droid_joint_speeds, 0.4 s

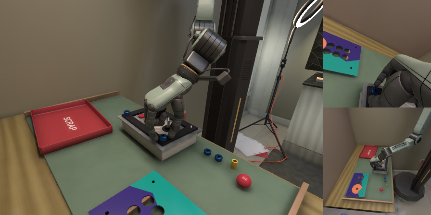R joints -65 13 81 -33 -77 66, 398 452 892, 0 1 -100, 100 3 0, 14, tips 20 33 149, 21 80 151, 8 52 89, -14 48 80. Torso joints 813. Base. Camera 526 861 1166, -26 -87 -41, -96 27 3

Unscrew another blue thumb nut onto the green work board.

[-0.10, 0.48, -0.72, -0.11, -0.71, 1.40, 0.88, 0.000, 0.000, 0.000, 0.000, 0.000, 0.000, 0.000, 0.000, 0.000, 0.000, 0.000, 0.000, 0.000, 0.000, 0.000, 0.000]
